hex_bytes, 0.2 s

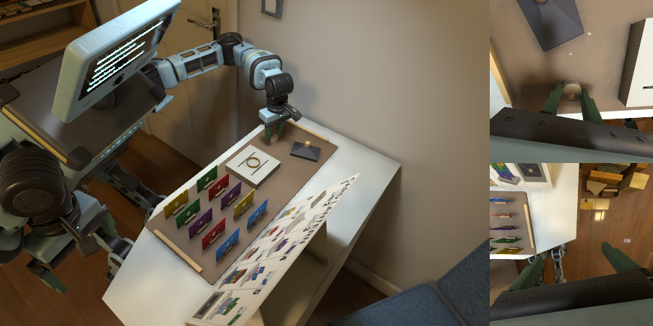R -273 525 265, 0 100 0, -43 0 -90, 110. L 120 731 845, 0 100 -1, -84 0 -55, 35. Base. Camera 757, 2 72 69, 100 -3 0

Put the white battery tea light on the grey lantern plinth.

80080080080080080000080980B7EA7FF80181DFFF800800800
